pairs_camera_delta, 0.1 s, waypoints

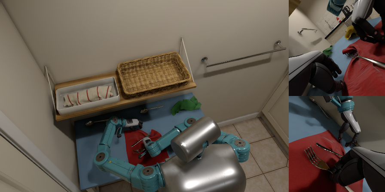R 17 350 1461, 4 61 79, -27 -75 60, 2, tips 16 37 124, 21 54 126, 4 55 125. L -46 231 1552, 32 50 81, -88 46 7, 20, tips 15 -30 124, 21 -64 125, 4 -64 125. Base. Camera 1386, -3 -61 -79

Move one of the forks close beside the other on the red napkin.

R: position x=+0 y=-1 z=+0 rotation rx=+0.3 ry=-0.5 rz=-0.6 grip=-2 thumb thumb_x=+1 thumb_y=+14 thumb_z=-5 index index_x=-1 index_y=-11 index_z=-4 middle middle_x=+0 middle_y=-4 middle_z=-2 | L: position x=-10 y=-6 z=+7 rotation rx=-0.1 ry=-0.2 rz=-0.5 grip=+4 thumb thumb_x=-2 thumb_y=+5 thumb_z=+1 index index_x=+0 index_y=+1 index_z=+0 middle middle_x=+0 middle_y=+1 middle_z=+0 | base forward=+0 left=+0 turn_left=+0.0
